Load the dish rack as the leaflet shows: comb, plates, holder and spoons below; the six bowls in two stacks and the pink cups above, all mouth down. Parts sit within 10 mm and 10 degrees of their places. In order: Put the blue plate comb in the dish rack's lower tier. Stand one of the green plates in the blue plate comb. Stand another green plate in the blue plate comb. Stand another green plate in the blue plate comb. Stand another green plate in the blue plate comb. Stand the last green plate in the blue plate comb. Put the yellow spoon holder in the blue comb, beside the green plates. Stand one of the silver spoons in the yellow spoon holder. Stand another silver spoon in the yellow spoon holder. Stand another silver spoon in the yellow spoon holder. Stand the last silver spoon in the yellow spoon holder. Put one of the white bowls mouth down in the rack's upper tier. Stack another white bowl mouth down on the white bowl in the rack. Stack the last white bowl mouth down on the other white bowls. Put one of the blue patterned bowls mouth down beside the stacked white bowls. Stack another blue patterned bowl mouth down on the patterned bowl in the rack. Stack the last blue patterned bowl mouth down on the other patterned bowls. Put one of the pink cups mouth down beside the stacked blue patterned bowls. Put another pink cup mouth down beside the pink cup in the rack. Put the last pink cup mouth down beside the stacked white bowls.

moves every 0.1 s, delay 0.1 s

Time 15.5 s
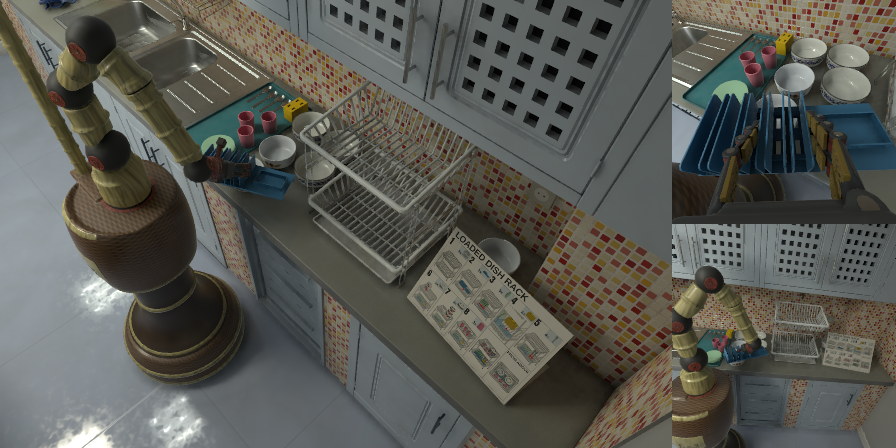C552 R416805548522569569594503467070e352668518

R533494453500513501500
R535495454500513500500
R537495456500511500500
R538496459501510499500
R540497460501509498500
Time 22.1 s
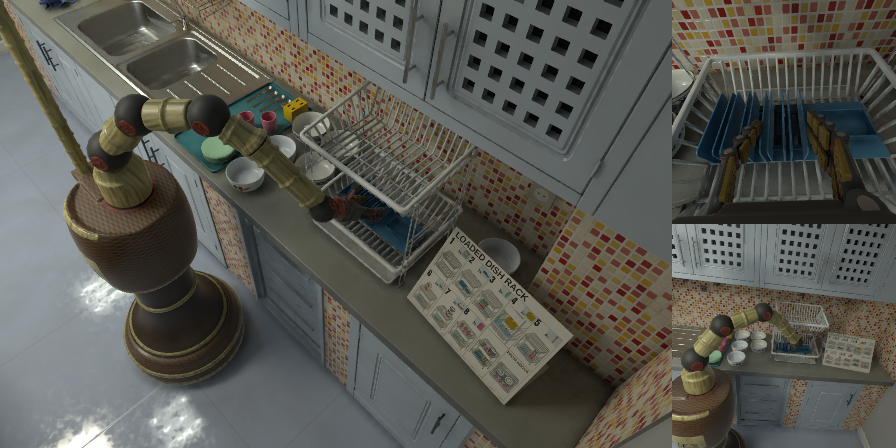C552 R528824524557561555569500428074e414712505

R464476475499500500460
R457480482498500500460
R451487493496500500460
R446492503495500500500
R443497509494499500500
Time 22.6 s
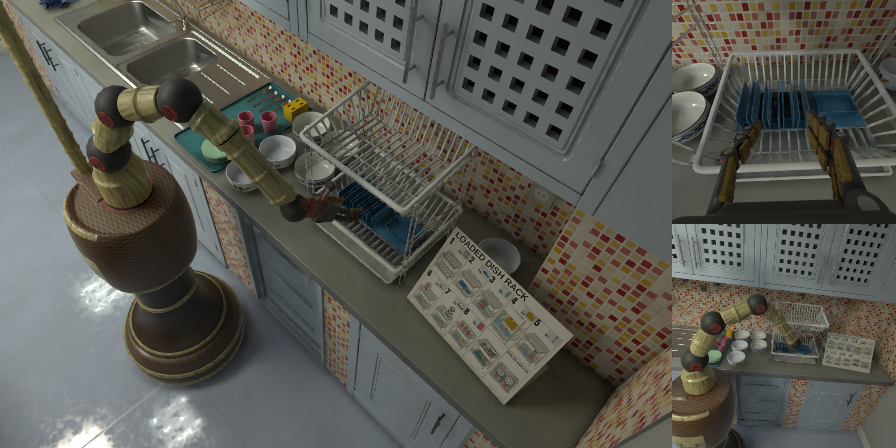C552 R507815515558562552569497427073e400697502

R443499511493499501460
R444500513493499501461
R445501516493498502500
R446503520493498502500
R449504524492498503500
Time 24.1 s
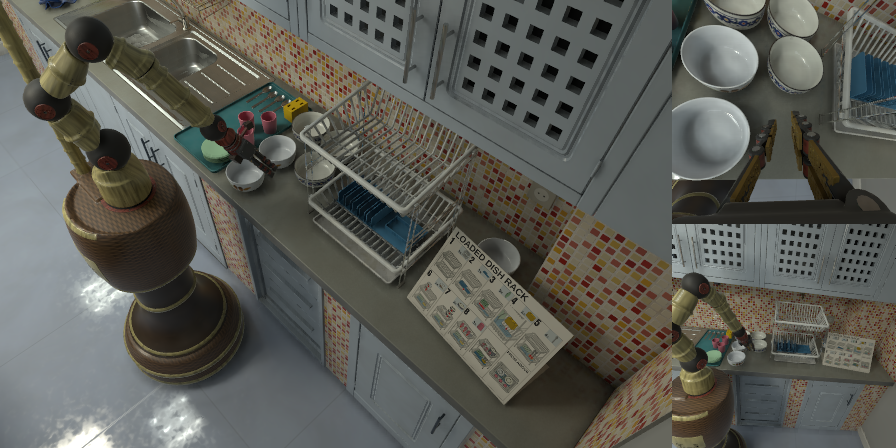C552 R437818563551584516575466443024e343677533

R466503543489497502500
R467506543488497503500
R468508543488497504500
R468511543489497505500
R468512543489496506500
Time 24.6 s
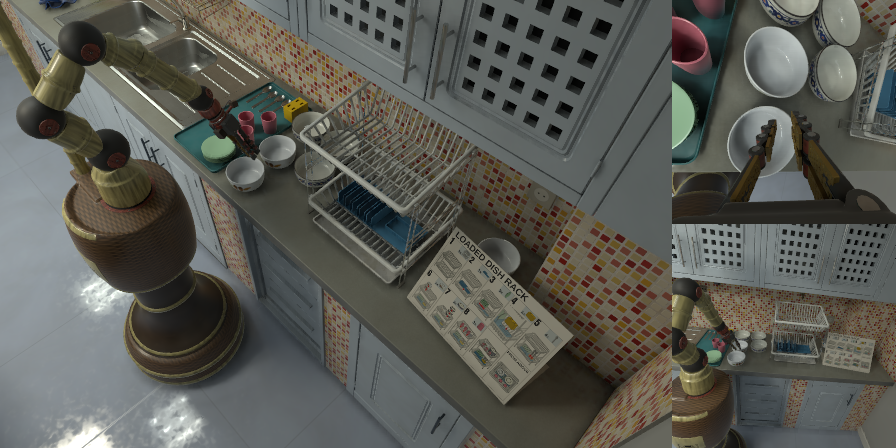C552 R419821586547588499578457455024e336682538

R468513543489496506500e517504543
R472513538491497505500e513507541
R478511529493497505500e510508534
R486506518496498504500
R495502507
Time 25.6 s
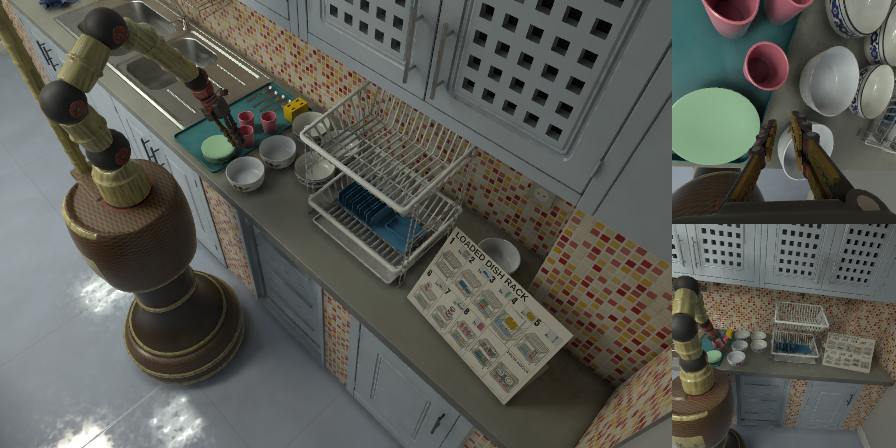C552 R403828607539591485585458468024e343685560

R502499498
hold
R501499498
hold
hold
R498509498
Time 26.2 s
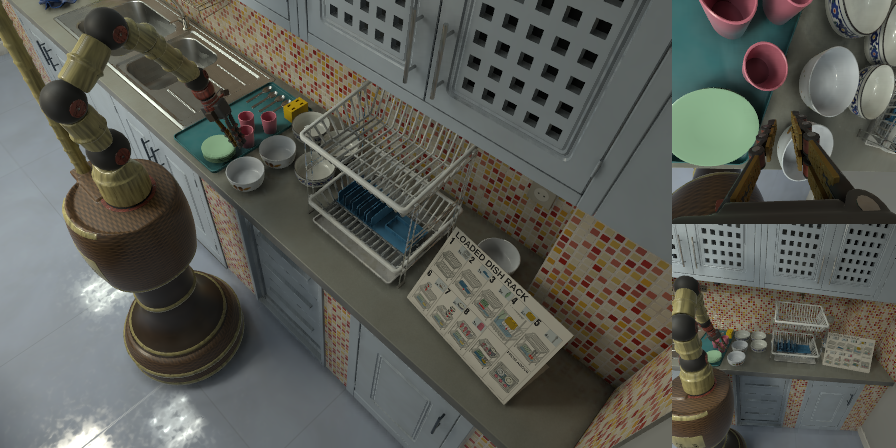C552 R404828607539591485585458468024e343685560

R495518498
R492518498
R491511501
R488506502
R486502504
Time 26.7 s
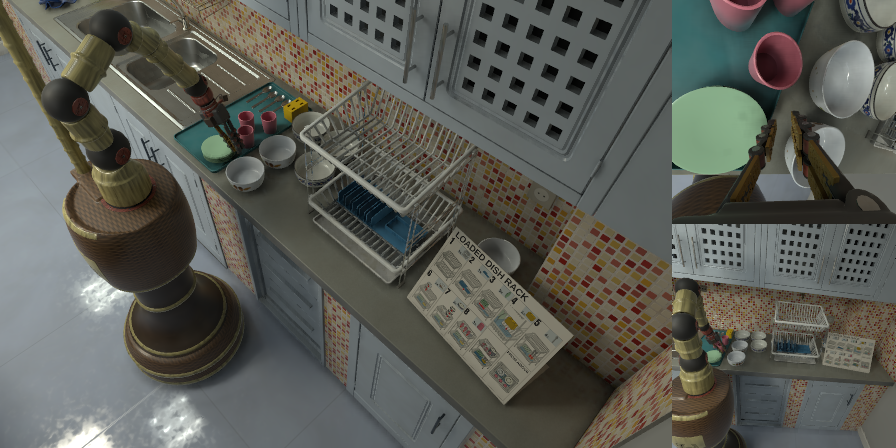C552 R401835607539591485585458468024e344689563

R486501504500500500500
R486500504
R490492503500500499500
R491483503499500497500
R480483506497500492500
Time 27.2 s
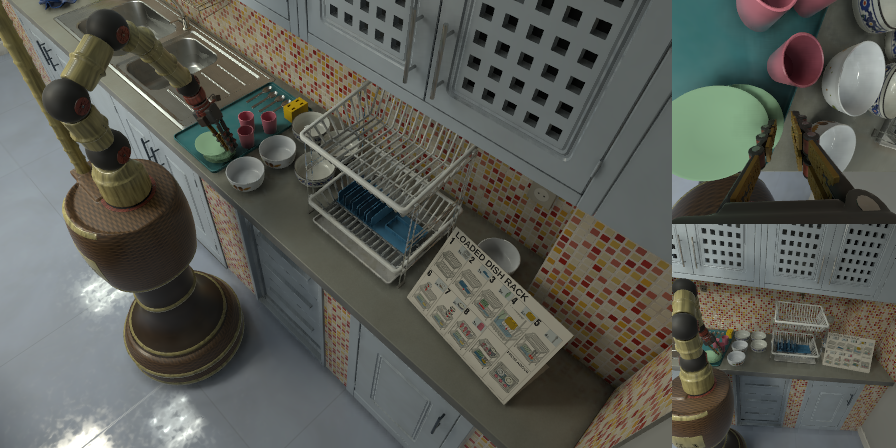C552 R394836610540590485584457468024e341689564

R466489511494500486500
R458492515493500482500
R457493517493500481500
R459493516493500482500
R460495514493500482500
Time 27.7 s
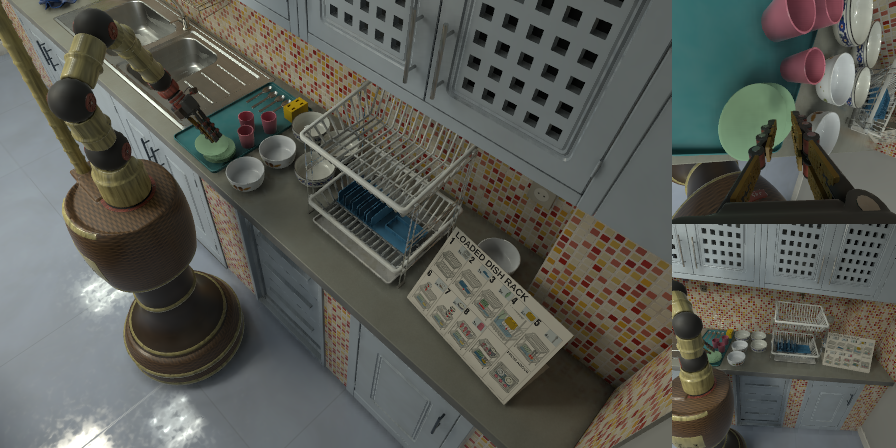C552 R377830616561576477571434473024e329693572

R460502513493500482500
R462510512493500483500
R469513510495500486500
R478512507496500490500
R489506502498500494500
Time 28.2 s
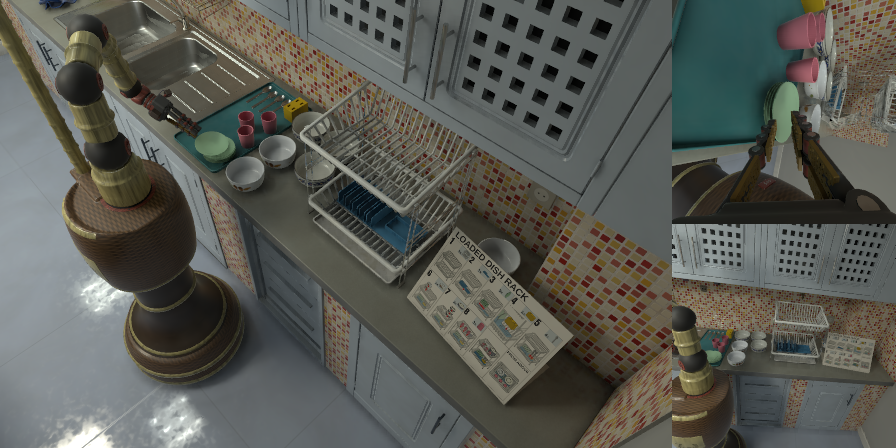C552 R357832624581550469547413482024e312709591

hold
hold
hold
R504504496500500501500
R508509494
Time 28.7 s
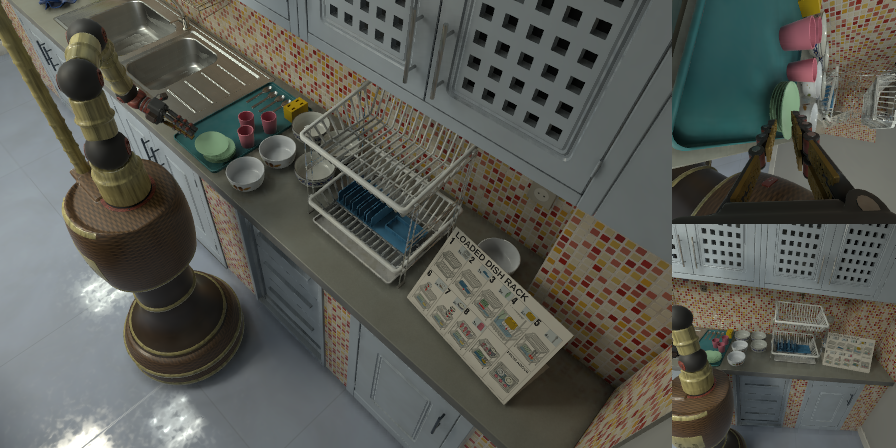C552 R354834625584545468542411484024e309713594

R511510493
R512507494
R512506493
R511505493
R507502496
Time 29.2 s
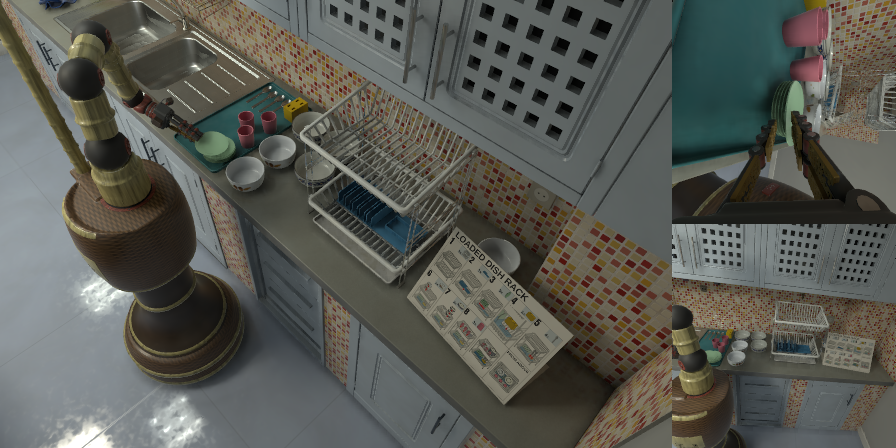C552 R360839622583545468542411484024e312715596

R502499498
hold
R500499499500500500476
R500499499
hold
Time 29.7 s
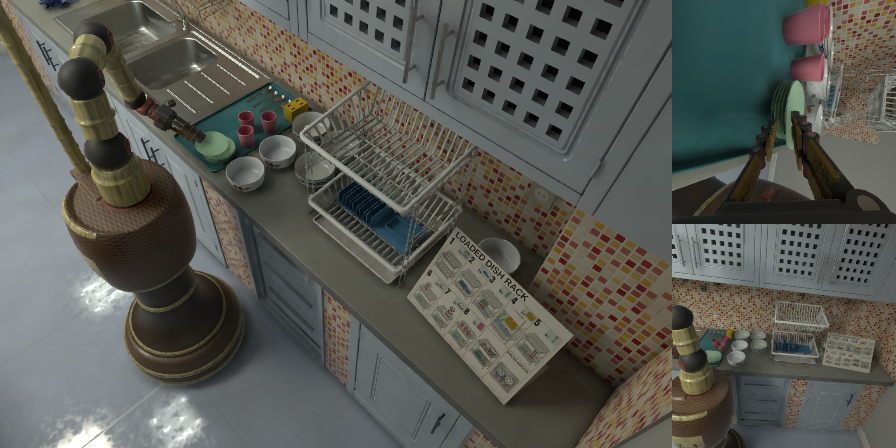C552 R361840622583545468543411484024e313716596

hold
R500498498
hold
hold
hold
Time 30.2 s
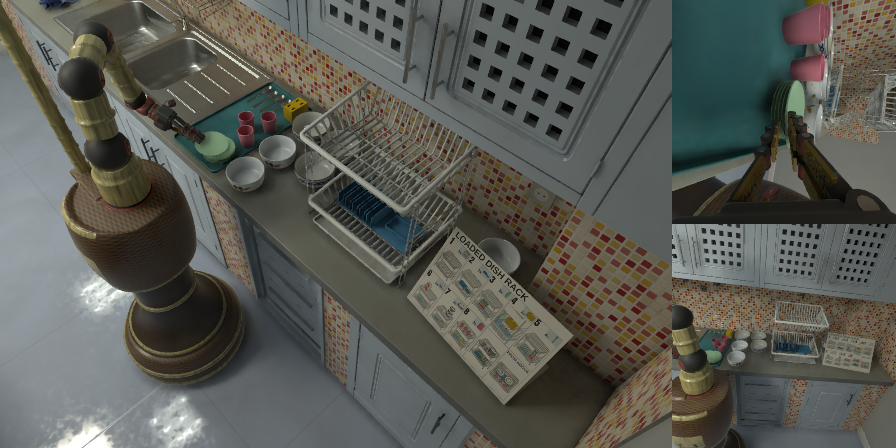C552 R361840621583545468543411484009e313716596

hold
hold
R499498499
R498494500
R496488501
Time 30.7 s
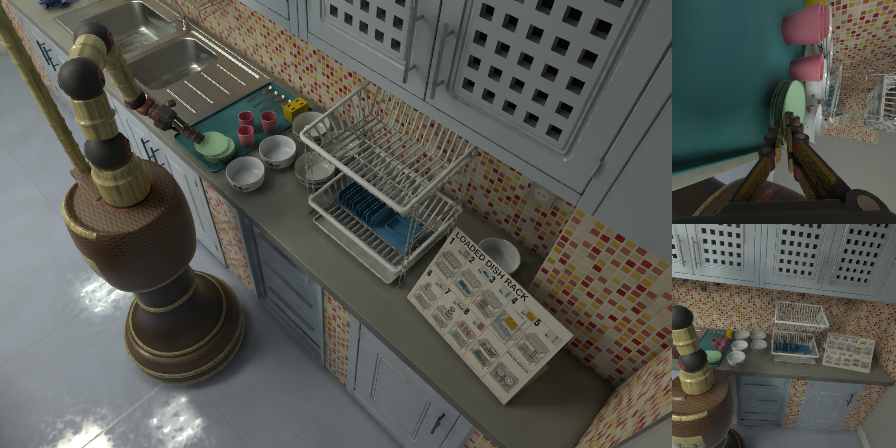C552 R361840621583545468542411484004e313716596

R492477502
R489470502
R490471502
R493477501
R496487501
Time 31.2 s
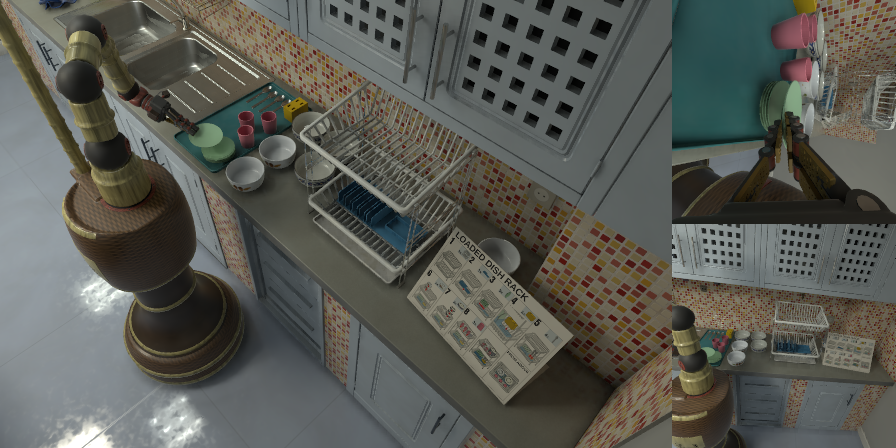C552 R357829623583546469543411484004e312708591

hold
hold
hold
hold
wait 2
R500498498
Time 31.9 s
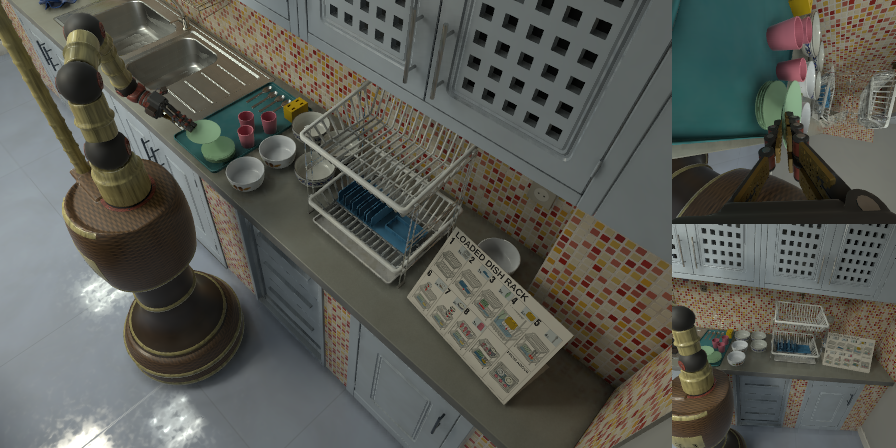C552 R356826623583546468543411484004e311707590

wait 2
R508493490502499502500
R517488481505497504500
R527481471508496507500
R533478465509496508500
R535477463510495509500
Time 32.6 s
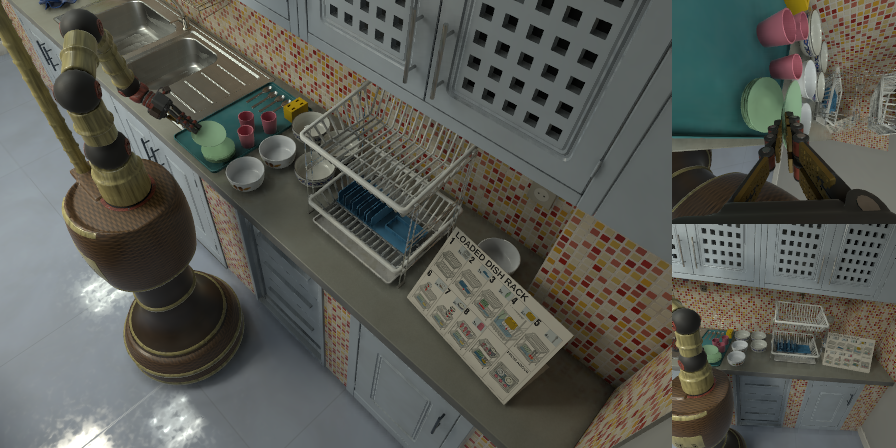C552 R365821615581554476550416479004e316697579

R535478463510495509500
R535478463510496509500
R535479463509496509500
R534481464509496509500
R532483466510496508500
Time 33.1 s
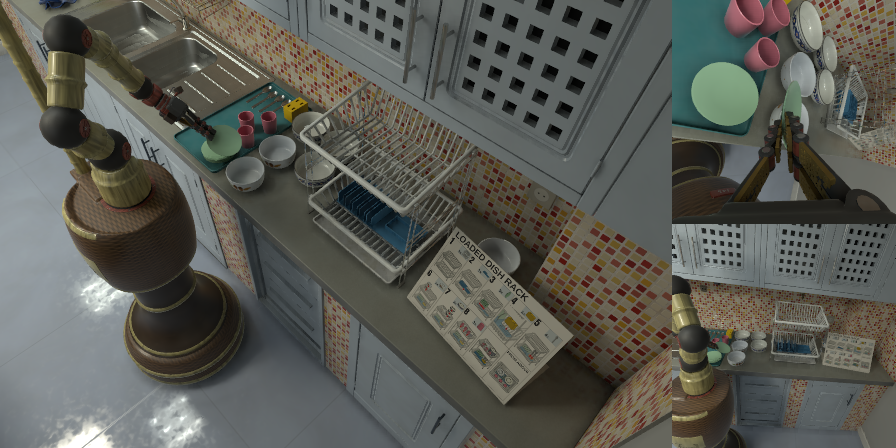C552 R382812598572569493565430471004e326680541

R530485470509497507500
R527488473508497506500
R525489475507498506500
R524491476507498506500
R523491477507498505500
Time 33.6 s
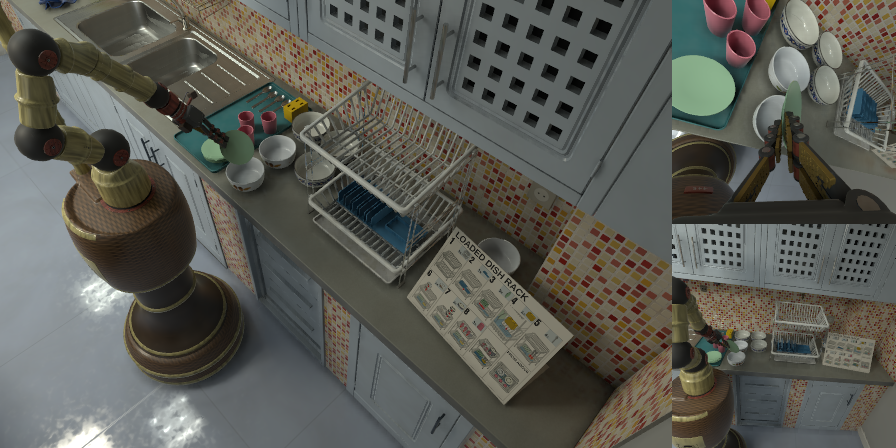C552 R399805581560579512577447465004e317675516

R523493476507498505500
R523493476508499505500
R523495475508499505500
R523495475508499505500
R523496474508499505500e524487517
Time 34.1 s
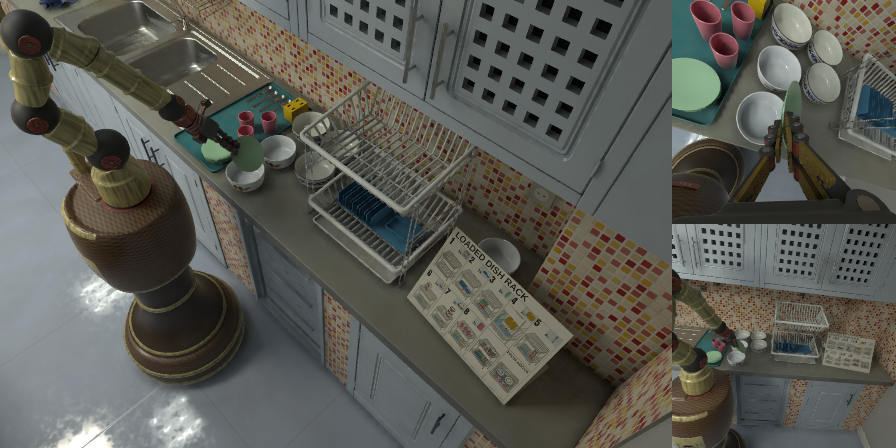C552 R411802569551582526583461461004e314667523

R524497471510500504500e526495511
R523498467511500504500
R523498464512501504500
R525499461513502504500
R526499458515502503500
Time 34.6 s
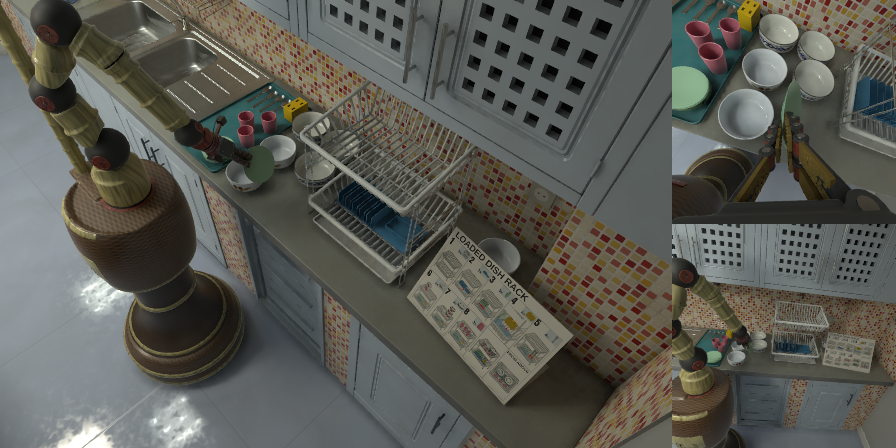C552 R423802553543579543587477456004e331662528

R526499454516503501500
R526499451517504500500
R526499452517504499500
R528498454517502497500
R532498457517501497500
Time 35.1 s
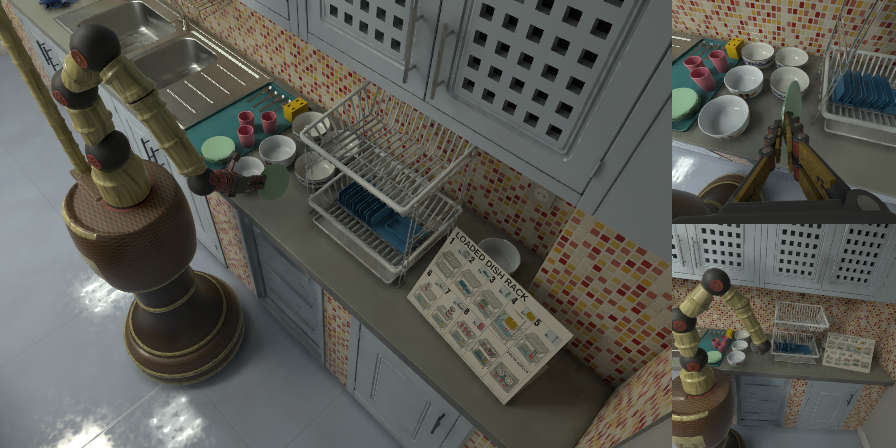C552 R438802528544564563585493448004e356668513

R535498460517500497500
R539498464516498498500
R542498468515497498500
R544499476513496499500
R543500486511496499500
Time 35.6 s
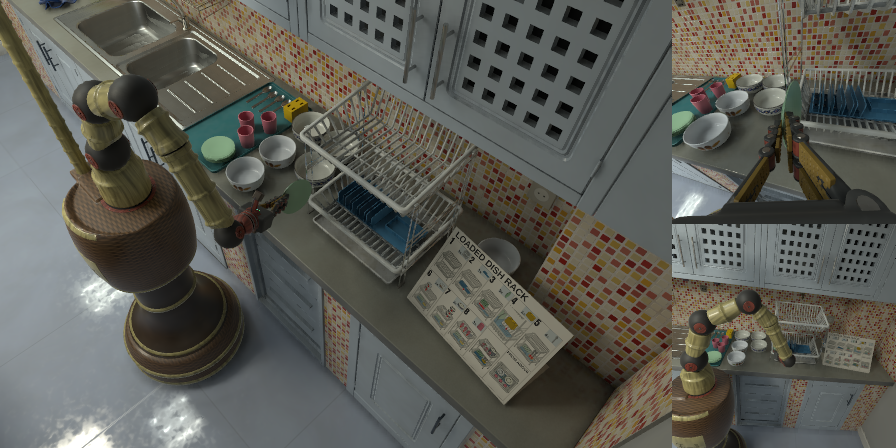C552 R459801508542541581587506451004e379686489

R541502506507498499500
R538503523503500499500
R530503529501501499500
R522501524
R511500513
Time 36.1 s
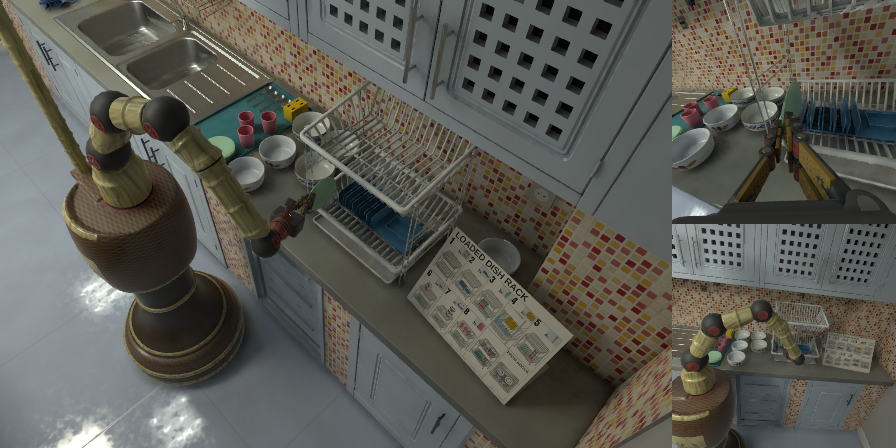C552 R479804514539533586589510456004e395699486

hold
hold
R499497501
hold
hold
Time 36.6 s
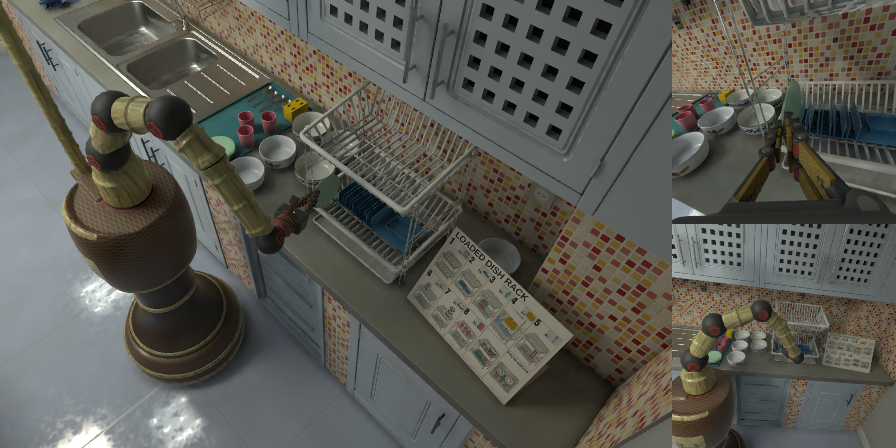C552 R481804516540533586589510455004e396700488

R498498502
R498498503
hold
R498498501
hold
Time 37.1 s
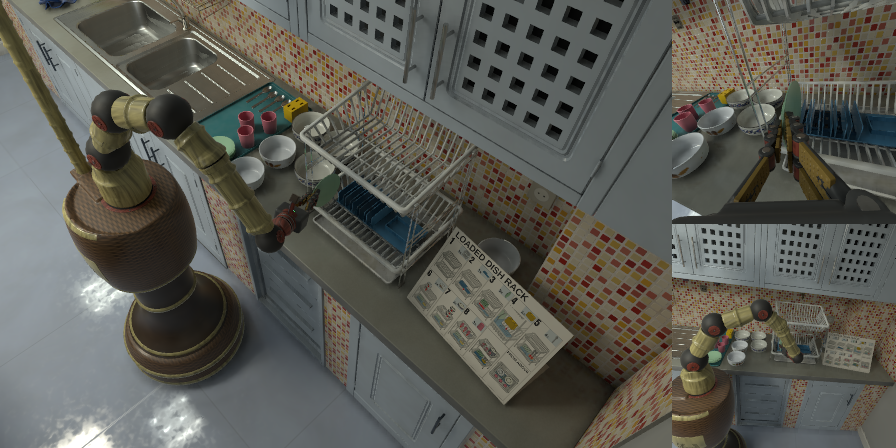C552 R481804517540533586589510455004e396699489

hold
R504501506
R511504512
R518507519501499501500
R522509522
R523510521501500501500
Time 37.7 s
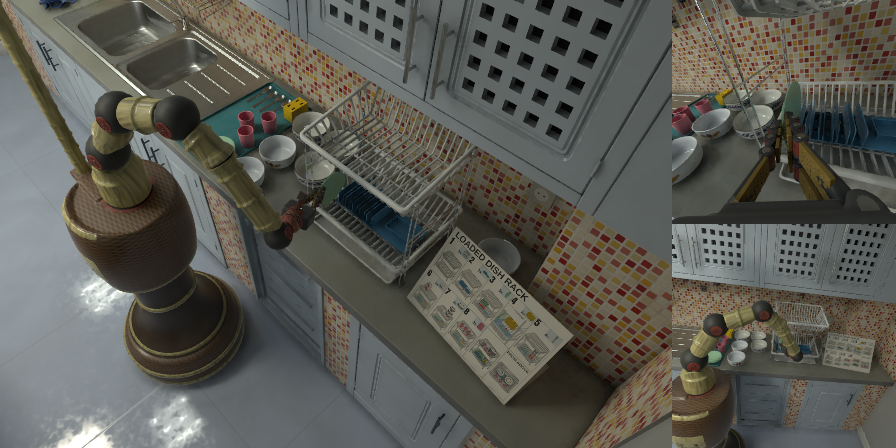C552 R486806522539533586589511456004e400702491

R521510518
R519509515
R518509514
R517508513
R516508514
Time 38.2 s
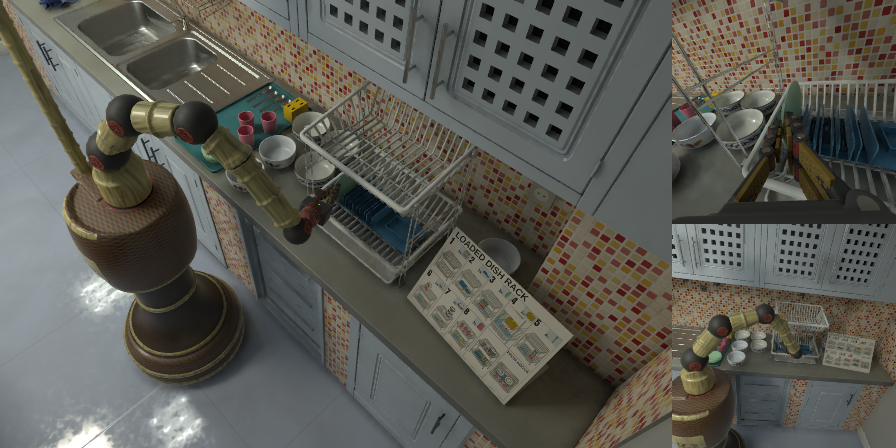C552 R499813533538532587589512457004e409710495

R514508514500501499500
R511508514499501498500
R508508512498500498500
R505507510498500498500
R502504506
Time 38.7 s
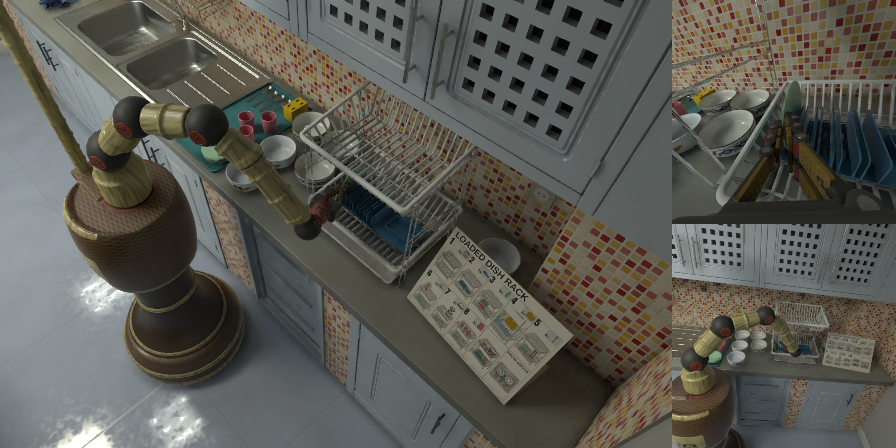C552 R506818540539533586589510456004e414715500

hold
hold
hold
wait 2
R498498499
hold
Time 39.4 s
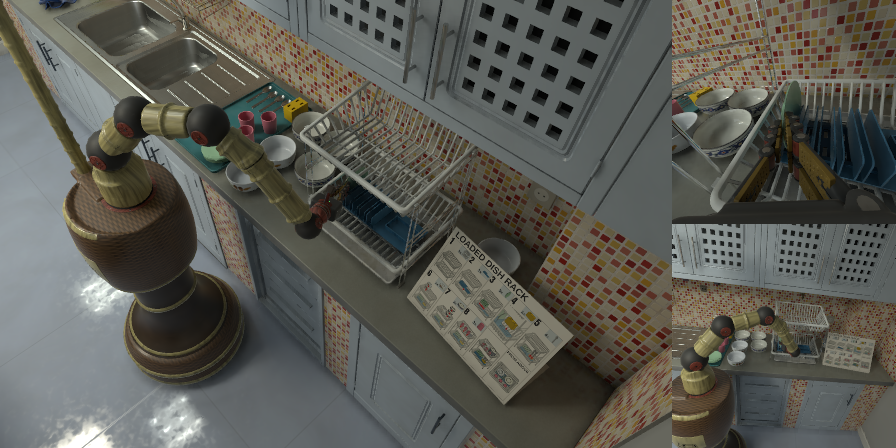C552 R506819541539533586589509456004e414716500

R498497499
hold
hold
hold
R499498500500500499510
R498498500500500499509
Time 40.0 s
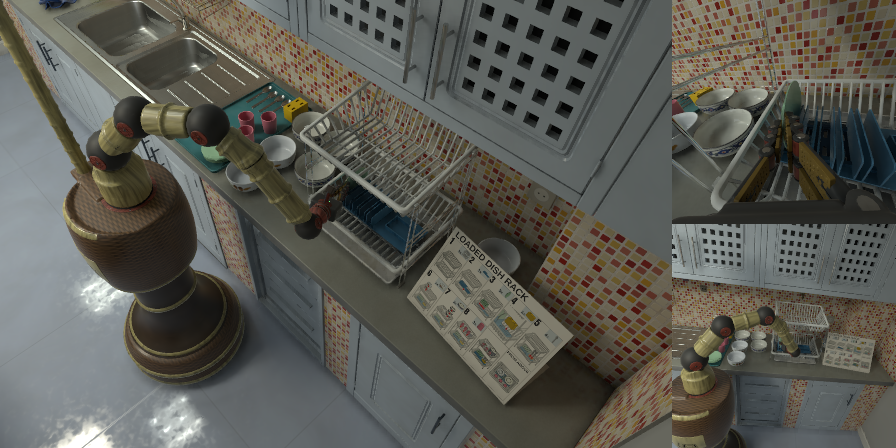C552 R506819540539533586589509456004e414716500

R498498500500500500500
hold
hold
hold
R497497497
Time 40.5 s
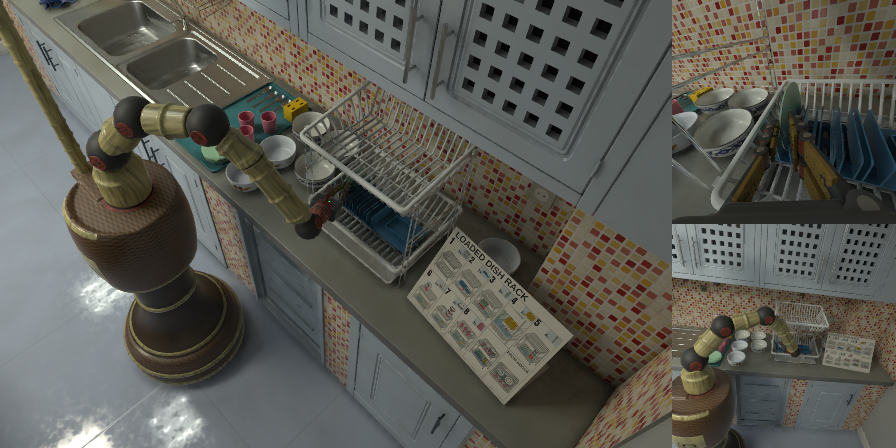C552 R506819540539533586589509456015e414716500

R495495491
R491492484
R488488478
R484484470
R482480463
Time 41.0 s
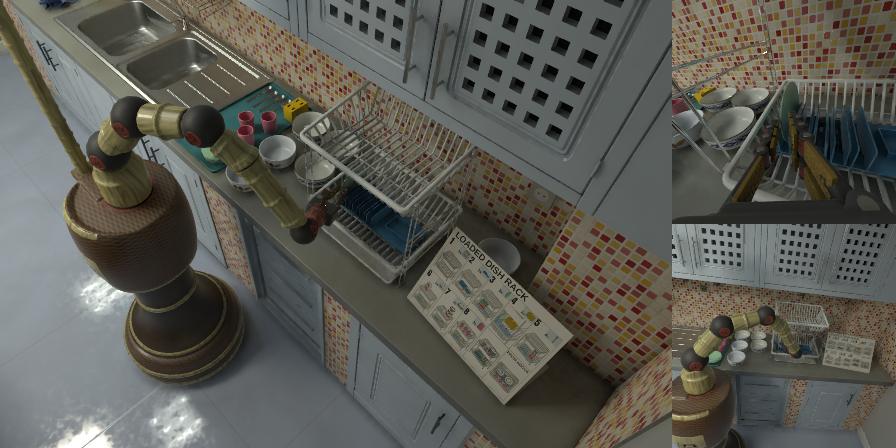C552 R503817534539533586589509456015e412714497

R478479462499500500509
R474480466498500500500
R467486481496500500500
R458494501492500499500
R452500516488500499500
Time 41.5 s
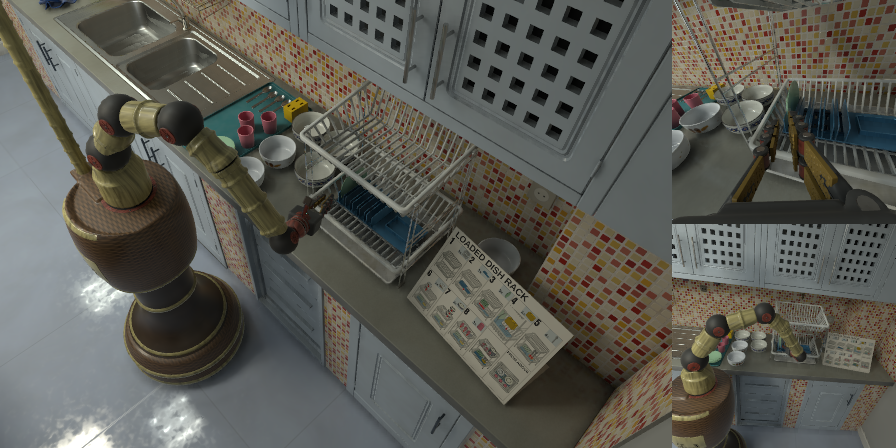C552 R489808517541537584589506454015e402704489

R450502524486501499500
R451504527486501500500
R453505530485502500500
R457504533484503500500
R460504537483504500500
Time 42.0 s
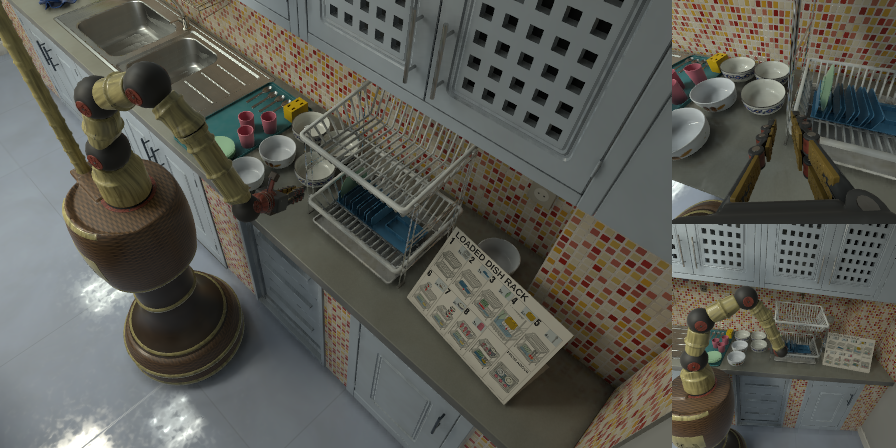C552 R464811530545556570587492450024e384686501

R463504540482504501500
R466504542482504502500
R468504542483504502500
R468505543483503502500
R468504542483503502500
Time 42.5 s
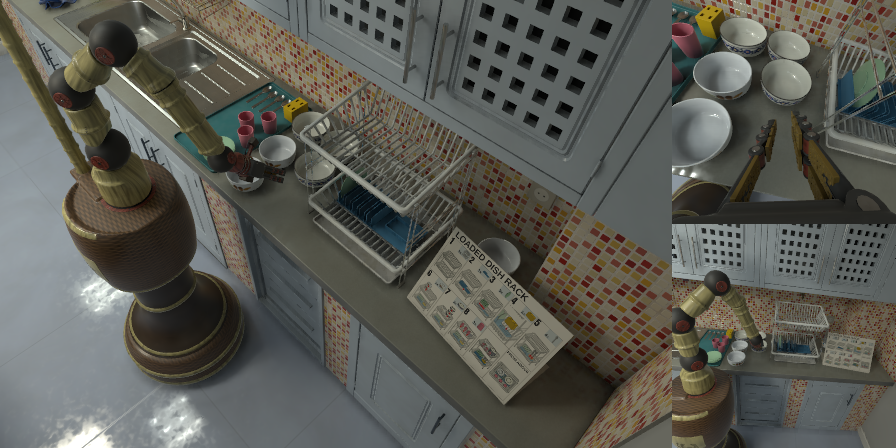C552 R446814552549575545582477448024e362673523

R467504542484502503500
R466505542485501503500
R466506541486501503500
R465507540486501503500
R465508539486500503500
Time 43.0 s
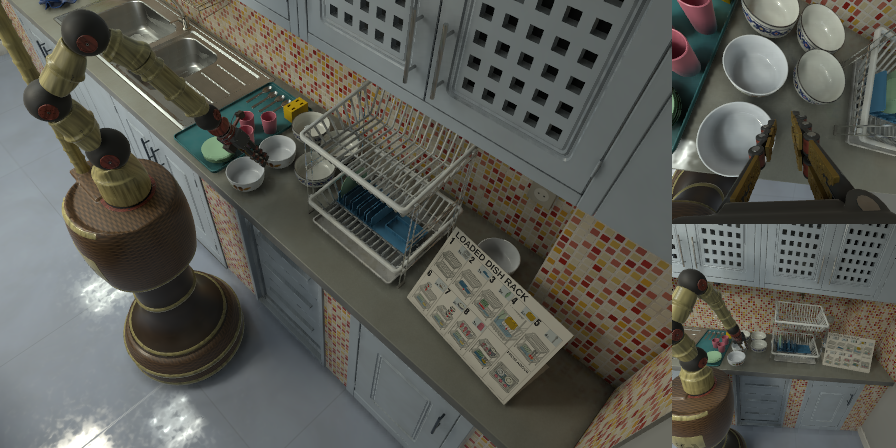C552 R428818574546587519581467453024e342673535

R466510539486499503500
R466512539487499503500
R467515540487499503500
R469517539487499504500
R473516535489499504500
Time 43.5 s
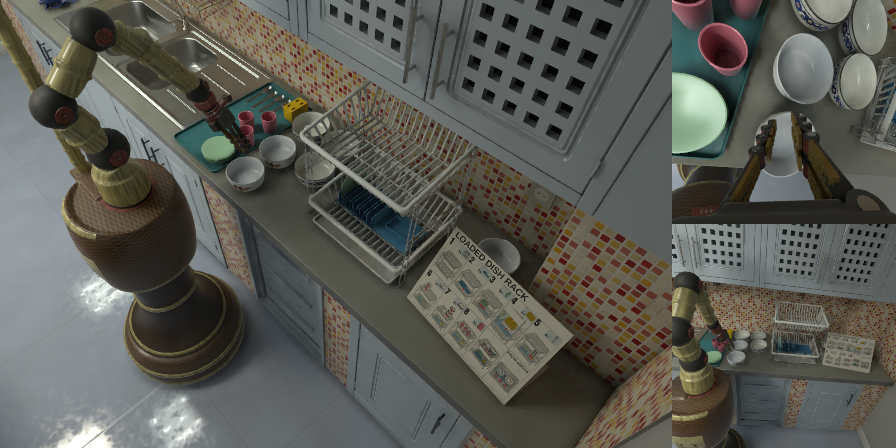C552 R410824596543590495583459462024e341678547

R479514527491499503500
R486509516495499502500
R494503506
Re497509497
R501499497500500500500e498507496
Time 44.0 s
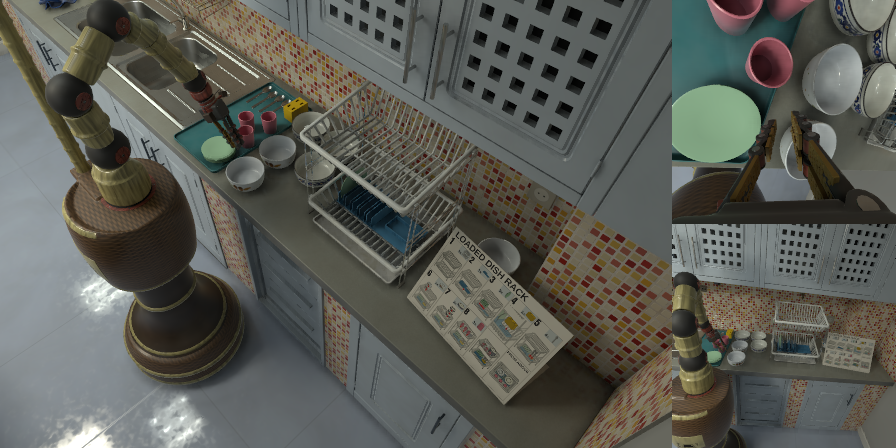C552 R402829607540591485585458468024e345682564

R501499498500500500500e499506499
Re500502501
hold
hold
hold
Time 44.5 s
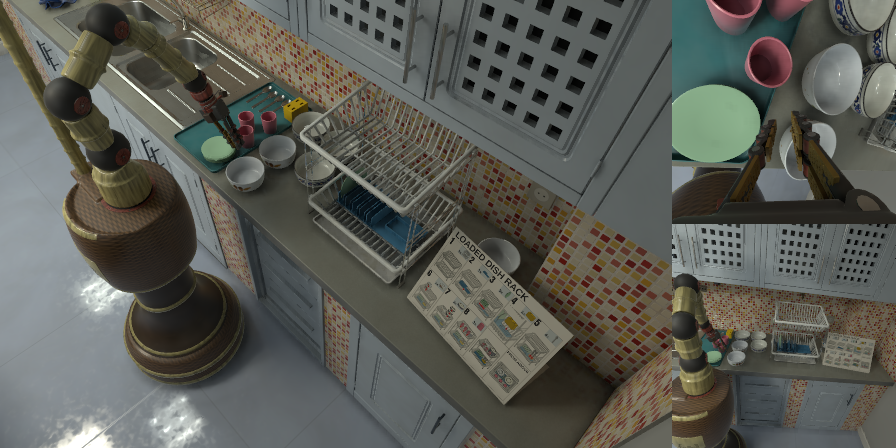C552 R402830607540591485585458468024e344684562

R501499497
R502499497
hold
hold
hold
R499509499
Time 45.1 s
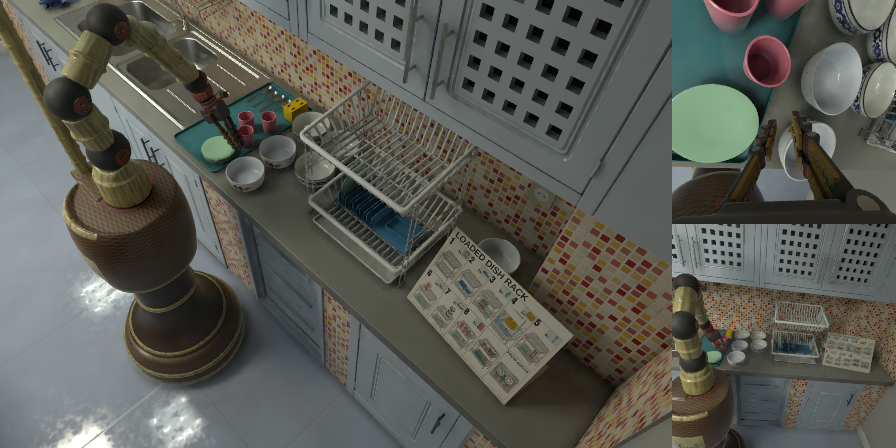C552 R403830606540591485585458468024e344684562

R497518500
R494519501
R492512503
R488506504
R486502504
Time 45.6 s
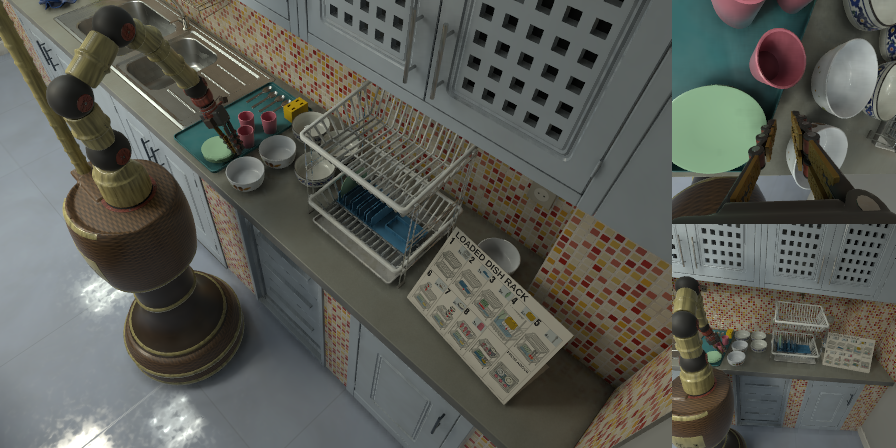C552 R401837607540591485585457468024e346688566

R485501504
R486500504
R489492503500500500500
R491484502499500498500
R481483506497500491500
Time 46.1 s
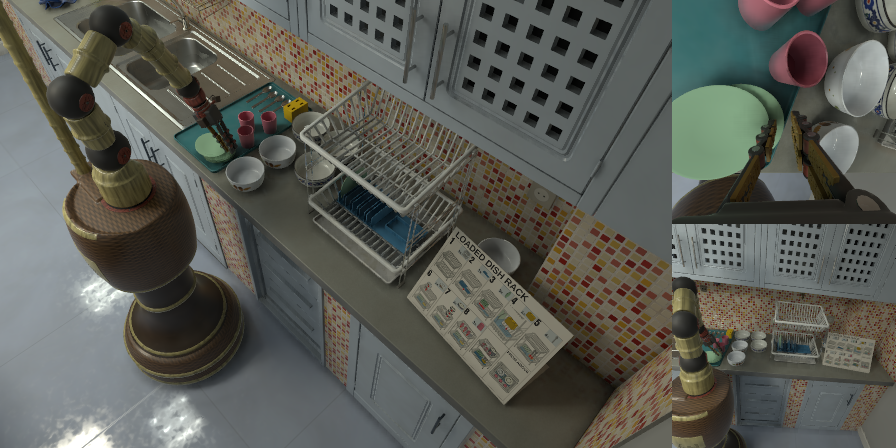C552 R394837610540590485585457468024e343688568

R466488512495500485500
R458492515493500482500
R457493516493500482500
R459494516493500482500
R459495515493500482500
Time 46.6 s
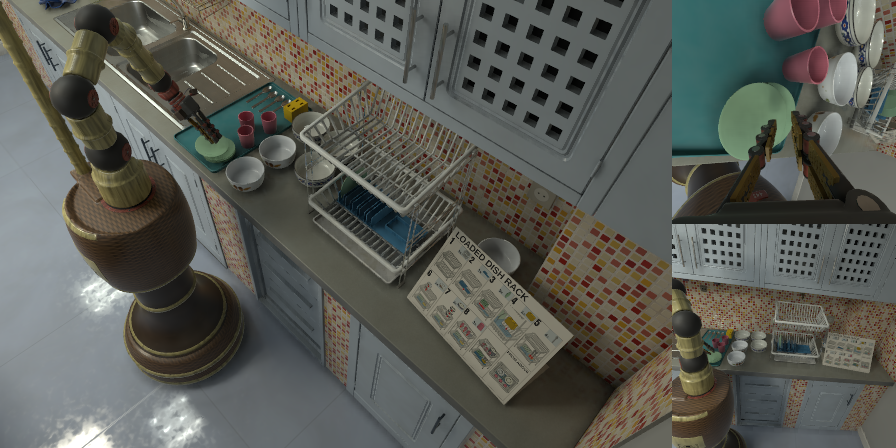C552 R377831616561576477571435473024e329692575

R460502513493500482500
R463509512493500483500
R470513510494500486500
R478511507496500489500
R489506502
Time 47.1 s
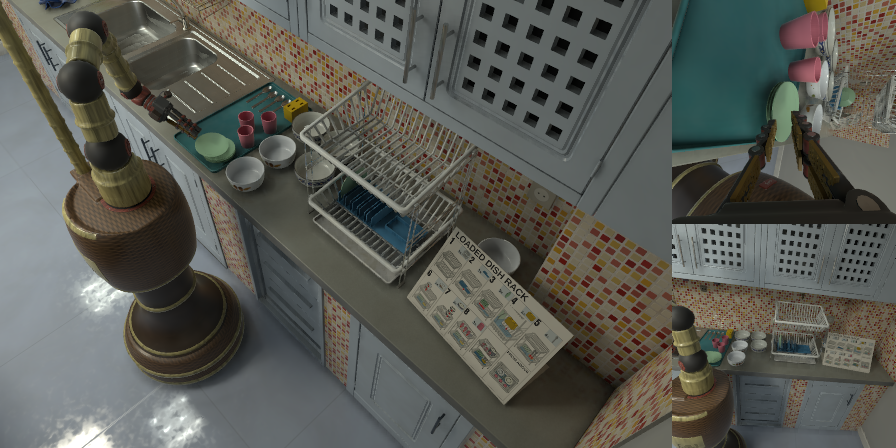C552 R357834624581550469547413482024e312708594

R497502499
Re500507497
R500499498500500500500
hold
R500500499
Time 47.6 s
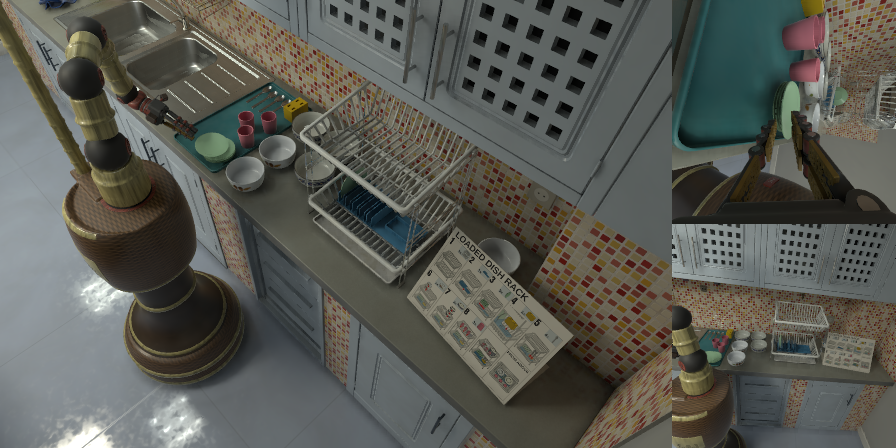C552 R354835625583545469542411484024e309713597

R504503498
R508508494
R511509493
R512507493
R512505494
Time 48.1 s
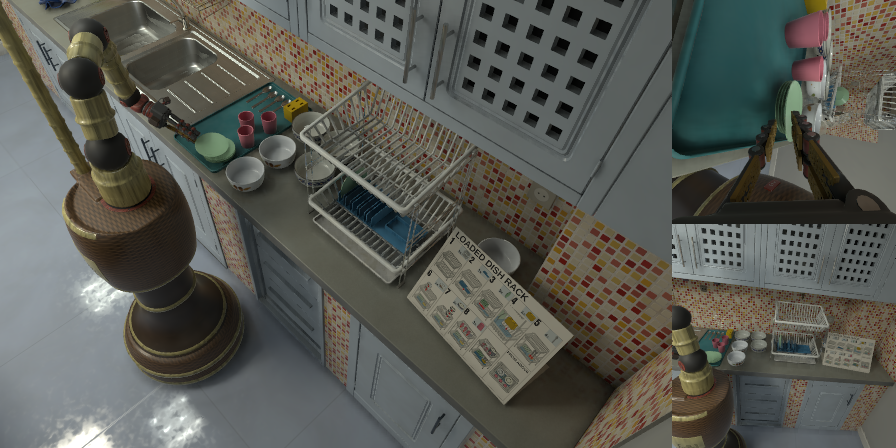C552 R357839624583545468542411484024e310715598

R511504494
R507502496
hold
hold
R500498498500500500476
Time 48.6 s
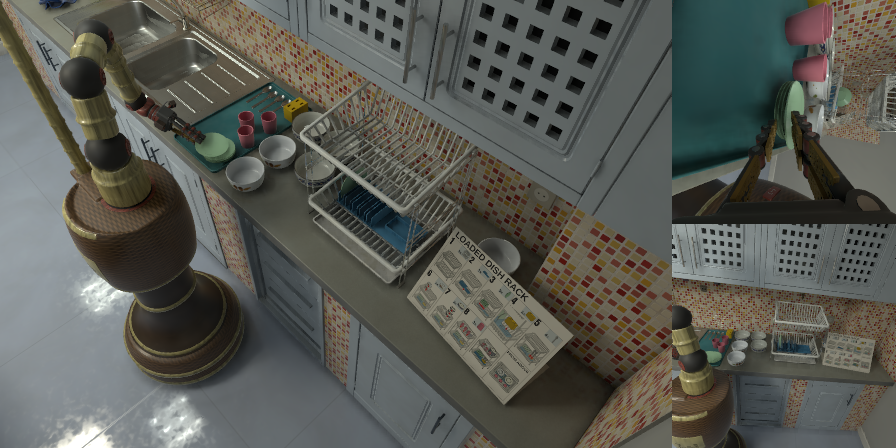C552 R361841622583545468542411484024e312716598

R500498498
hold
hold
hold
hold
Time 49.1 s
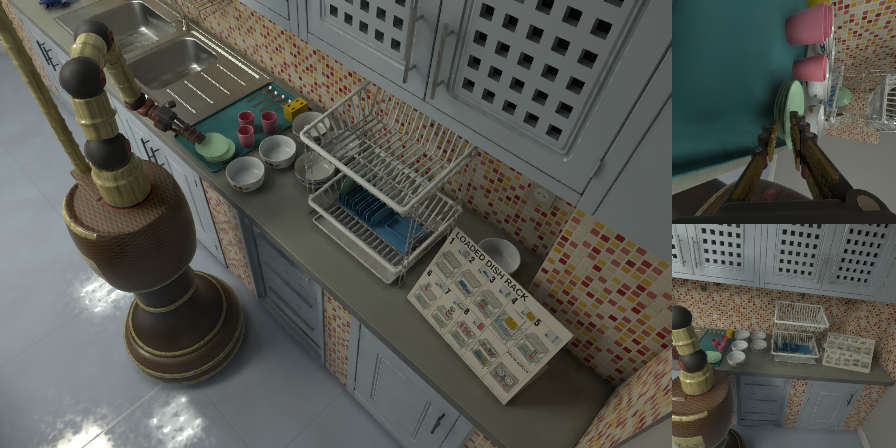C552 R361841622583545468542411484016e312716598

hold
R500499499
hold
Re500503497
R500498499
